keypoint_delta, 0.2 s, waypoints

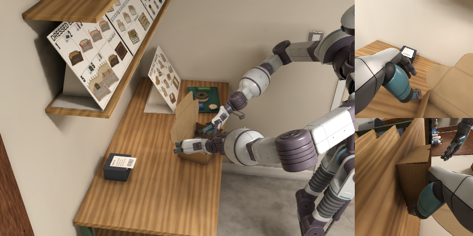R 139 1275 1727, -74 63 23, -33 -5 -94, 31, tips 21 33 153, 30 85 154, 6 84 155. L 36 1148 1427, -22 64 73, 96 0 29, 44, tips 21 -26 153, 30 -90 154, 6 -90 154. Base. Camera 2149, 0 57 82, 100 0 0

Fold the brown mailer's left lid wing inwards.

R500497500t500500500i500499500m500500500 Lt500500500m500500500 B500500500
